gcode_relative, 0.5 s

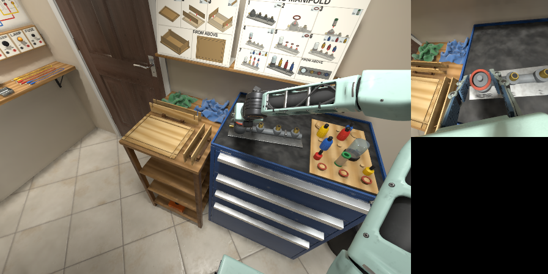R 619 262 86, 63 22 -74, 33 -95 0, 56. Base. Camera -6 167 607, 63 28 -72, 40 -92 0

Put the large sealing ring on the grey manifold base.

G91 G1 X0.1 Y0.1 Z-12.4 A0.0 B0.0 C0.0 S47.0
